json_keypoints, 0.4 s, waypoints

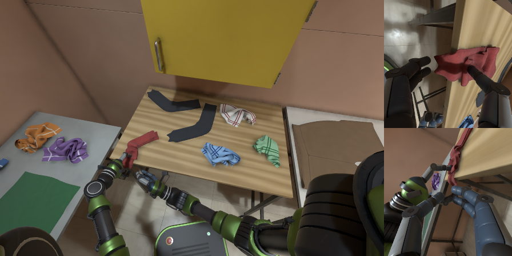R 423 194 805, 71 69 -14, 24 -43 -87, 14, tips 0 -16 146, 12 15 147, -12 16 146. L 499 271 774, 52 -21 -83, 78 -30 56, 70, tips 0 47 146, 12 -41 147, -12 -41 146. Base. Head -9 54. Camera 103 -10 1595, 57 -9 -81, -15 -99 0
{"right": {"points": [337.8, 111.2, 822.6, 418.6, 201.5, 820.4, 426.8, 186.9, 790.6], "thumb": [0.0, -16.1, 145.5], "index": [11.5, 15.0, 146.6], "middle": [-11.5, 15.5, 146.5]}, "left": {"points": [437.2, 295.7, 873.4, 534.4, 257.5, 799.0, 464.4, 284.2, 748.6], "thumb": [0.0, 46.5, 145.6], "index": [11.5, -40.8, 146.7], "middle": [-11.5, -40.8, 146.5]}, "base": [0.0, 0.0, 0.000], "head": [-0.152, 0.951]}

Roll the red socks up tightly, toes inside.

{"right": {"points": [337.3, 111.7, 823.1, 418.1, 202.1, 821.0, 426.4, 187.4, 791.0], "thumb": [0.0, -16.0, 146.0], "index": [11.5, 16.0, 147.1], "middle": [-11.5, 15.2, 146.4]}, "left": {"points": [432.2, 297.5, 866.8, 531.6, 259.3, 796.6, 466.5, 283.5, 744.7], "thumb": [0.0, 42.2, 145.5], "index": [11.5, -41.4, 146.7], "middle": [-11.5, -41.4, 146.5]}, "base": [-0.1, -0.3, 0.000], "head": [-0.152, 0.949]}
